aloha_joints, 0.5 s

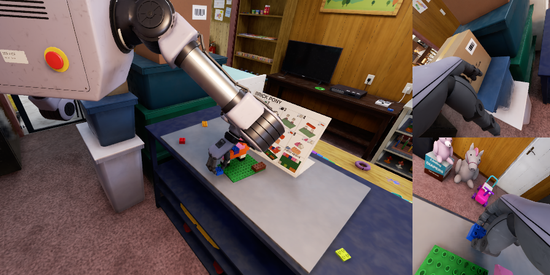R joints -29 51 109 80 -88 -114, 184 -408 63, 0 0 -100, -54 84 0, 25, tips 15 26 124, 22 66 126, 5 66 125, -12 43 56, -28 40 51. L joints 20 2 131 2 -114 1, 470 274 352, 0 0 -100, -100 0 0, 96, tips 15 12 123, 26 -105 124, 5 -106 125, -16 -106 122, -40 -102 103. Torso joints 700. Base. Camera -486 -376 642, 84 4 -53, 8 -100 5
[0.357, 0.028, 2.280, 0.030, -1.991, 0.021, 1.00, 0.015, 0.012, 0.123, 0.026, -0.105, 0.124, 0.005, -0.106, 0.125, -0.016, -0.106, 0.122, -0.040, -0.102, 0.103, -0.500, 0.886, 1.901, 1.392, -1.530, -1.982, 0.26, 0.015, 0.026, 0.124, 0.022, 0.066, 0.126, 0.005, 0.066, 0.125, -0.012, 0.043, 0.056, -0.028, 0.040, 0.051, 0.700, 0.000, 0.000, 0.000]

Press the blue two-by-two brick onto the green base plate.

[0.357, 0.027, 2.280, 0.028, -1.991, 0.019, 1.00, 0.015, 0.012, 0.123, 0.026, -0.105, 0.124, 0.005, -0.106, 0.125, -0.016, -0.106, 0.122, -0.040, -0.102, 0.103, -0.460, 0.972, 1.689, 1.479, -1.538, -2.204, 0.11, 0.020, 0.062, 0.109, 0.021, 0.048, 0.119, 0.005, 0.048, 0.117, -0.012, 0.043, 0.056, -0.028, 0.040, 0.051, 0.700, 0.000, 0.000, 0.000]
